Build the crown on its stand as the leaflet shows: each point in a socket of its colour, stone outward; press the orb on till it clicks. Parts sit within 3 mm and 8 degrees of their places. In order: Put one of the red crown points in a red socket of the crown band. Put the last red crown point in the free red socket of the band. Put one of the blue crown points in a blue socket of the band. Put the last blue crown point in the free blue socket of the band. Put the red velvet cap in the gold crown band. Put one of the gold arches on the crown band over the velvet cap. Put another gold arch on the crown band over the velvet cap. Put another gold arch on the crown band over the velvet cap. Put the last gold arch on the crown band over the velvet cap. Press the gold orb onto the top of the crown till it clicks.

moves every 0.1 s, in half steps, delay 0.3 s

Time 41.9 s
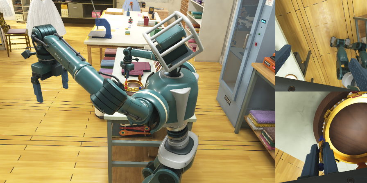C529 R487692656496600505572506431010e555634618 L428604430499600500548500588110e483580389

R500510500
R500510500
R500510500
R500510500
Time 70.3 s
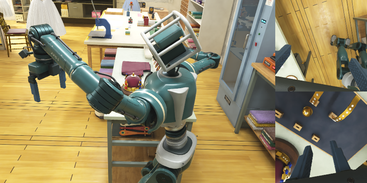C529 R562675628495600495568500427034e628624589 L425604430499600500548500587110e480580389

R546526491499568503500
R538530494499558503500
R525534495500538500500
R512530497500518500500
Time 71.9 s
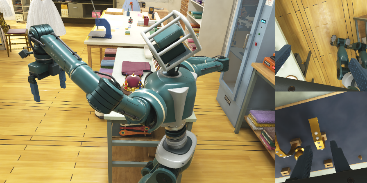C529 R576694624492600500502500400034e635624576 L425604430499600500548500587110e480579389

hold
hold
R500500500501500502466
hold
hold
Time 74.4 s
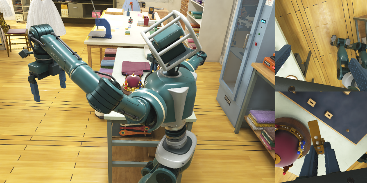C529 R533664626498600496580500440013e608626607 L425604430499600500548501587110e480579389

R403524505503442501500
R428546504503458501500
R457560502503474501500
R480560502501488502500
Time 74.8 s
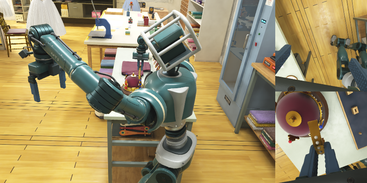C529 R507663627501600498600499490013e578629618 L425604430499600500548501587110e480579389

R494546501501496502500
R500528500
R502512499
hold
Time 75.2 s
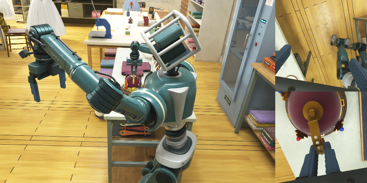C529 R500675627500600499600500503013e574632619 L425604430499600500548501587110e480579389

hold
R500502500
R500506500
R500510500
R500510500
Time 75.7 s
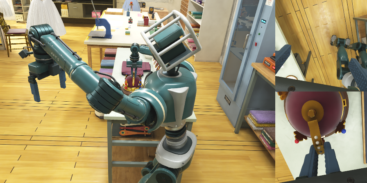C529 R501676627500600500600500503013e575632618 L425604430499600500548500587110e480579389

R499510498499500498500
R499510498
R499510498
R500510500
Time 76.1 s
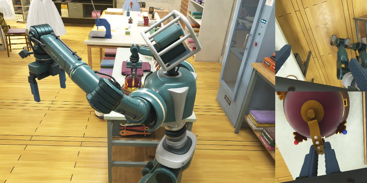C529 R500678627500600499600500503013e574633618 L425604430499600500548500587110e480579389

R500510500
R500510500
R500510500
R500510500
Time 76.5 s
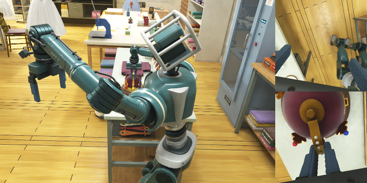C529 R500681627501600499600499503013e574634618 L425604430499600500548500587110e480579389

R500510500
R500510500
R500510500
R500510500
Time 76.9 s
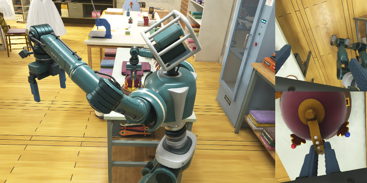C529 R500683627501600499600499503013e574634618 L425604430499600500548500587110e480579389

R500508500
hold
hold
R500502500500502500521
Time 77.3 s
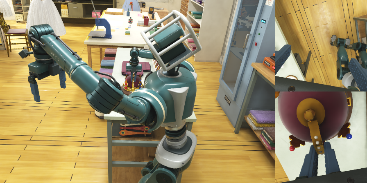C529 R500685627501600499600499503013e575635618 L425604430499600500548500587110e480579389

hold
R500502500500500500500
hold
hold
hold
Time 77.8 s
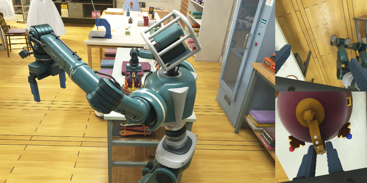C529 R500685627501600499600499502024e575635618 L425604430499600500548500587110e480579389

R500490500
R500476500
R500456500
R500440500
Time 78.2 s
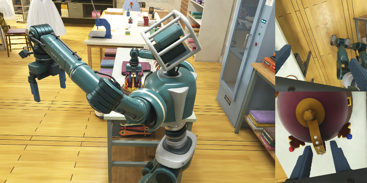C529 R500684627501600499600499502034e575634618 L425604430499600500548500587110e480579389

R515440502500510500500
R543450509498526501500
R575466516497542499500
R597484521497556499500
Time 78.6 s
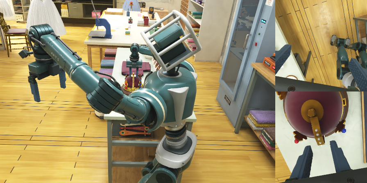C529 R501675627500600499600500502034e574633618 L425604430499600500548500587110e480579389

R609502523497566502500
R617510524497572502500
R619512524497572502500e607480450
R619514527497572502500e599484443
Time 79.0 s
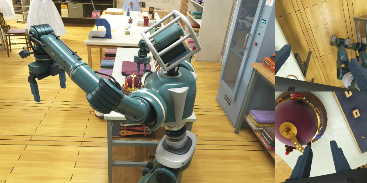C529 R517669630500600498595500468034e587630616 L425604430499600500548500587110e480579389

R619518527497572502500e590484437
R615522525497568502500e577486438
R608524524498564501500
R600526524499562503500
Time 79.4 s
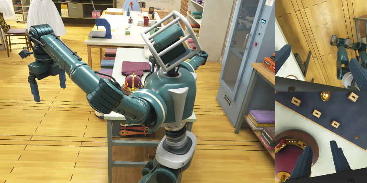C529 R543672636496600496564500423034e610625606 L425604430499600500548500587110e480580389

R589530521499554503500
R576534518501544502500
R552536513500532500500
R527534507500516500500
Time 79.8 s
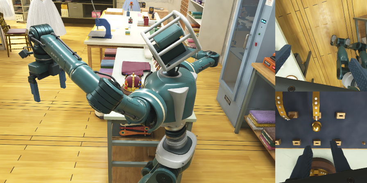C529 R568678641492600498517499402034e626622590 L425604430499600500548500587110e480580389

R508524502500506500500
R503512501
hold
hold
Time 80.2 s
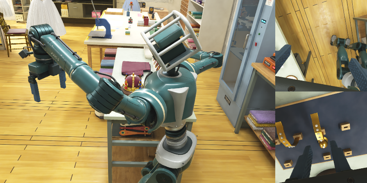C529 R575684643491600499502500400034e629621587 L425604430499600500548500587110e480580389

hold
hold
hold
R497498499
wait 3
R501512502
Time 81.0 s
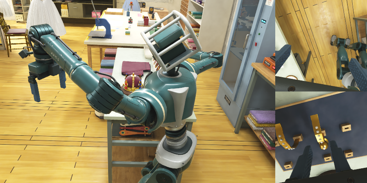C529 R575685643491600500502500400034e629621587 L425604430499600500548500587110e480580389

R503526501
R503538501
R501542502
R500538500
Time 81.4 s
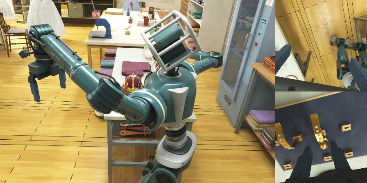C529 R575687643491600500502500400034e629621587 L425604430499600500548500587110e480580389

R500528500e498506504
R500514500e502508499
hold
R500500500
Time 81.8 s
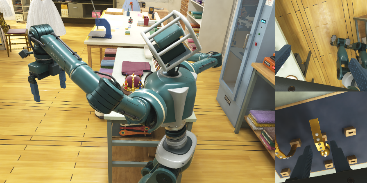C529 R576695643492600499502500400034e628622588 L425604430499600500548500587110e480580389

hold
R500500500500500500466
hold
hold
hold
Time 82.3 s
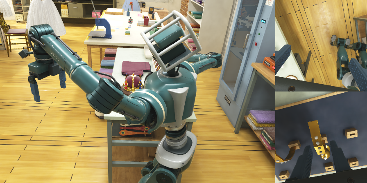C529 R576696643492600500502500400034e628622588 L425604430499600500548500587110e480580389

hold
hold
R500498500
R500486500
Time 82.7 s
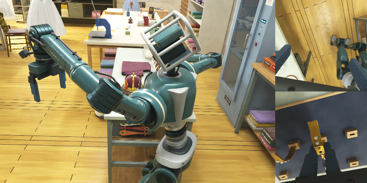C529 R576696643492600500502500400013e628622588 L425604430499600500548500587110e480580389

R500468500
R500452500
R499440498
R495422499
R488408500
